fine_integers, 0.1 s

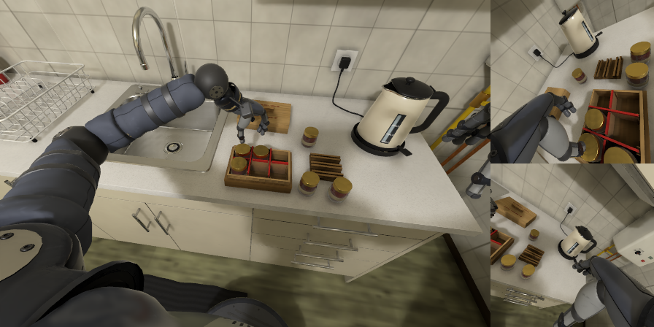R 440 -220 292, 0 0 -100, 100 0 0, 96, tips 15 -12 123, 21 106 124, 4 106 125, -13 107 122, -28 104 102. L 565 173 119, 0 -1 -100, -84 54 0, 56, tips 15 -11 124, 24 -82 126, 6 -82 125, -10 -41 59, -22 -41 52. Camera 122 28 532, 61 23 -76, 35 -94 0
43957,-21992,29240,22224,22190,-5,9600,1495,-1204,12306,2111,10565,12424,395,10632,12532,-1254,10668,12163,-2815,10435,10223,56543,17276,11866,15111,-27458,93,5590,1454,-1101,12426,2386,-8184,12556,609,-8197,12538,-1028,-4129,5858,-2215,-4066,5247

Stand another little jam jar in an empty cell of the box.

44036,-22059,29188,22238,22196,-8,9600,1492,-1200,12307,2113,10562,12425,393,10631,12533,-1256,10666,12164,-2816,10434,10224,59861,13511,11752,14991,-27529,92,5921,1459,-1016,12433,2382,-8367,12552,606,-8381,12538,-1028,-4037,6376,-2160,-4016,5636
